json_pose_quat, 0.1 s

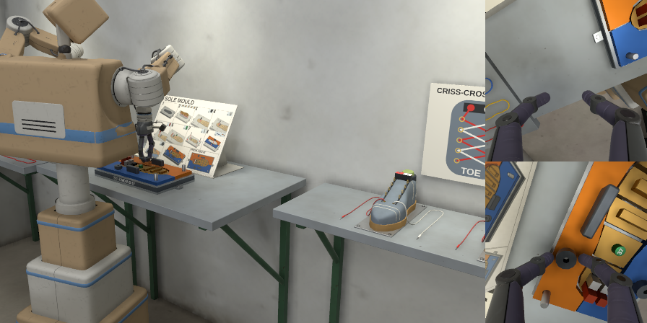R 398 -27 60, 0 0 -100, -99 -11 0, 34, tips 0 -26 146, 0 25 146. L 349 240 161, 0 0 -100, -63 -78 0, 45, tips 0 31 146, 0 -31 146. Base. Camera -1235 -1091 593, 89 36 -28, 37 -93 0
{"right": {"position": [0.398, -0.027, 0.060], "rotation": [0.000, -0.744, 0.669, -0.001], "gripper": 0.034, "thumb": [0.000, -0.026, 0.146], "index": [0.000, 0.025, 0.146]}, "left": {"position": [0.349, 0.240, 0.161], "rotation": [0.001, 0.943, -0.333, 0.000], "gripper": 0.045, "thumb": [0.000, 0.031, 0.146], "index": [0.000, -0.031, 0.146]}, "base": [0.000, 0.000, 0.000]}

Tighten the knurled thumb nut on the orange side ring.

{"right": {"rotation": [0.000, -0.742, 0.670, -0.001], "gripper": 0.029, "thumb": [0.000, -0.021, 0.146], "index": [0.000, 0.021, 0.146]}, "left": {"rotation": [0.000, 0.943, -0.333, 0.000]}}
